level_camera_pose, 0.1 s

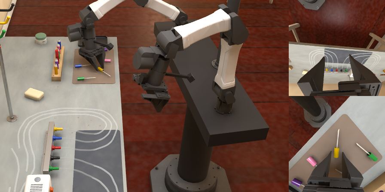R -147 1144 1640, 13 98 -14, -71 0 -71, 32. L 94 966 1179, -26 96 -8, 30 0 -95, 75. Camera 1163, 3 62 78, 100 -5 0
R463786660513598486429500429032 L523741545474596492530500405075

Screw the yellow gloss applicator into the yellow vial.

R463787660521595478429499429032 L523742545474596492530500405075
